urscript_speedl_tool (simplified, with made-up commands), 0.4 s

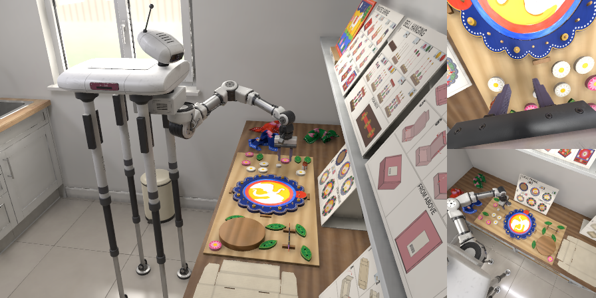R 302 898 1764, 0 100 -1, -98 0 20, 45. Base. Camera 1005, -1 43 90, 100 2 0

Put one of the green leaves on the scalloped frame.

speedl(in_tool([-0.026, 0.025, 0.009, 0.00, 0.00, 0.00]), a=5)
rq_move(133)
set_base([0.000, 0.000, 0.000])
